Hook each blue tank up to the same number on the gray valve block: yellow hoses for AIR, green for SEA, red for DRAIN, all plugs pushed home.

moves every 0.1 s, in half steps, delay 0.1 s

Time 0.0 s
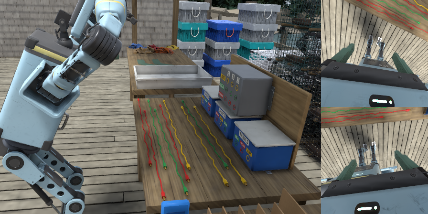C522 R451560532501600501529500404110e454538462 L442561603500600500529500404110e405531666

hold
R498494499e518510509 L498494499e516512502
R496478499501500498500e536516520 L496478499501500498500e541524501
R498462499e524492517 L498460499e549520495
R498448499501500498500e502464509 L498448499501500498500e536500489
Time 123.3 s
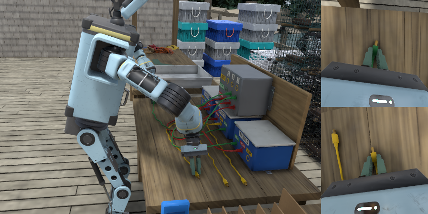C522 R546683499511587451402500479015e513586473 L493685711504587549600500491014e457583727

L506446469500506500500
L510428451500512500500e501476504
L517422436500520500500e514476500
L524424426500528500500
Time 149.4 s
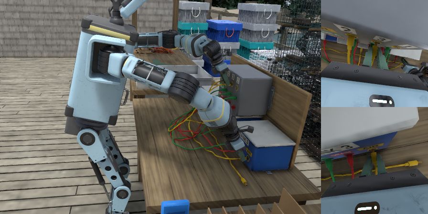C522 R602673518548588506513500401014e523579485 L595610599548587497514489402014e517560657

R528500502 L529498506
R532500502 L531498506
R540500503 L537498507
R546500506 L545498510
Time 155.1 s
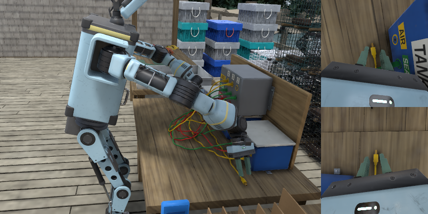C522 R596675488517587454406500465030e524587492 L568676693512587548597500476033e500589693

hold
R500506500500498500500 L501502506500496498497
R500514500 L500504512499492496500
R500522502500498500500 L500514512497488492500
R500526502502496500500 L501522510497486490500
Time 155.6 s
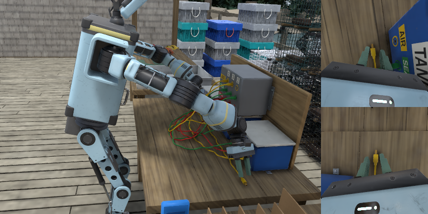C522 R596676488518587454407500464030e524588493 L568677694512587548598498479030e500589693

R500528502 L499528504499490494500
R500526502 L500526500
R500518500 L500520500500498500500
R500510500 L500510500
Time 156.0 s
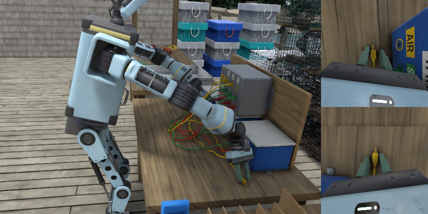C522 R596682489518587455407500462030e524592496 L568682695513587548599493486030e499593691

L500504500
L500502500
hold
hold
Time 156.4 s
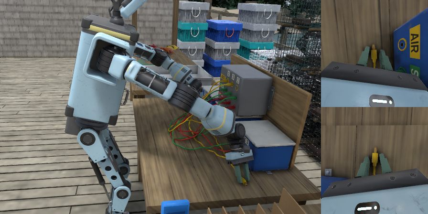C522 R596683488519587454407500462030e524593497 L568684695512587548599493487030e500594690

L500500500500500500482
hold
hold
hold
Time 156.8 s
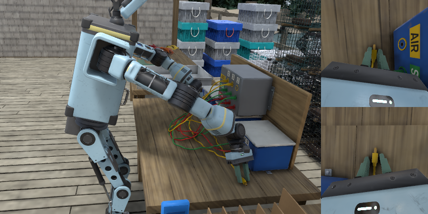C522 R596683488519587454407500462030e524593497 L568683695512587548599493487016e500594690

L500496502
L500488502
L496480499502492502500
L484480496501478506500
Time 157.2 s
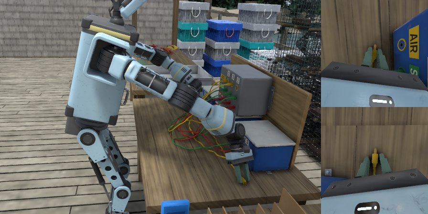C522 R596683488519587454407500463030e524593497 L568682696512587548599493487015e499593691

L474490495501470508500
L474508497501468508500
L480518497501474506500
L490518497499488504500
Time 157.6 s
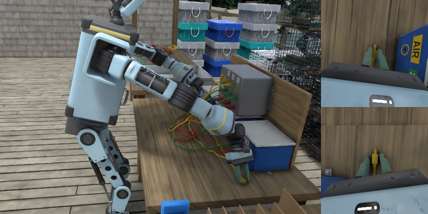C522 R596683488519587454407500462030e524593497 L563681695498587550600498507015e501593688

L498514500
L500506500500500500500
L500500500500500500513
hold
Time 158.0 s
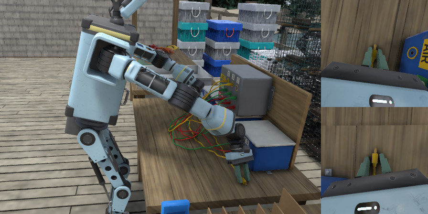C522 R596683488519587454407500462030e524593497 L562683695494587550599500512015e502596685

hold
hold
L503502494
L502502484
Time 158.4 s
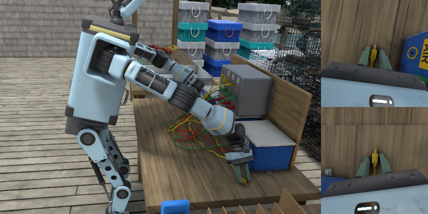C522 R596683488519587454407500462030e524593497 L562683695494587550599500512028e502596685

L502504482
L501510490
L500510498
hold
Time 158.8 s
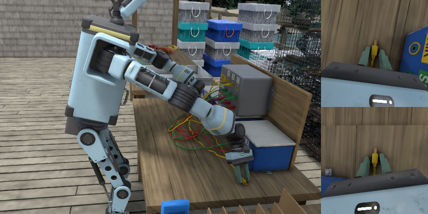C522 R596683488519587454407500462030e524593497 L562685692494587550599500512028e502597683

hold
R500504500500500500470 L502504500500500500472
hold
hold
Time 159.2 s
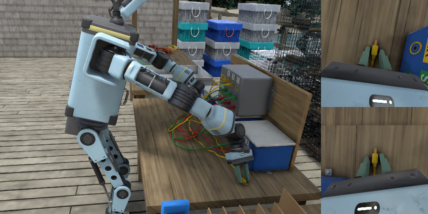C522 R596683488519587454407501463029e524593497 L562685692494587550599500512021e502597683

hold
L498504502
hold
hold
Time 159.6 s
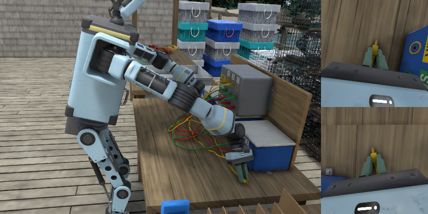C522 R596683489519587455407501462014e524593497 L562685692494587550599500512014e502597683

R494488499 L498490500
R490470503 L496476499500502500500
R489440509500494500500 L500464500500512500500
R480420517500488500500 L498464498500522500500
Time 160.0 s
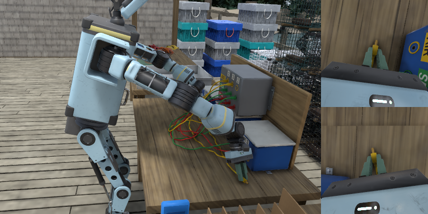C522 R595681489519587454407500462014e524590493 L562682692494587550599500511014e502595685

R475412525500480502500 L498464498500528500500
R473412535500472502500e485430446 L498464498500532500500
R472414543500468502500 L498466498500532500500e487464539
R469414548502468502500 L494466499500532502500
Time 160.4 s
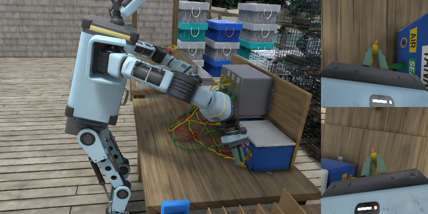C522 R590662494526587458414501449014e521575480 L562674691505586550600500491014e499589694

R469418554502468502500 L496462499500532502500
R466426558500468502500 L494468501500532500500
R467428564500468500500 L492468503500532500500
R467430568500468500500 L490468503500532500500
